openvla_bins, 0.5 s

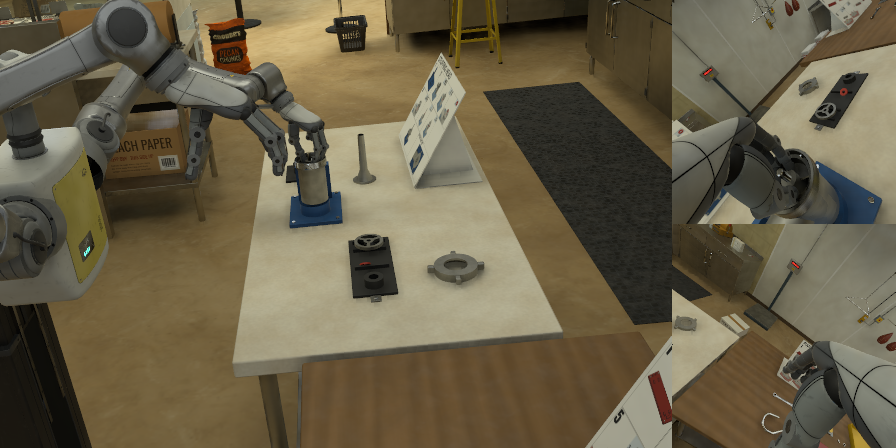R -142 -82 1092, 10 89 45, 100 -9 -3, 104, tips 9 -10 133, 25 112 135, 7 113 135, -11 113 131. L -68 -171 2024, 12 90 42, -90 -8 42, 14, tips 16 -34 134, 26 -67 135, 7 -63 135, -11 -46 60. Base. Camera 1794, -10 -89 -45

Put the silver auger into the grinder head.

128 128 128 128 128 128 255 128 128 128 128 128 128 128 128 128 128 128 128 128 130 129 128 128 128 1 128 142 133 129 120 131 128 123 130 128 128 128 128 128 128
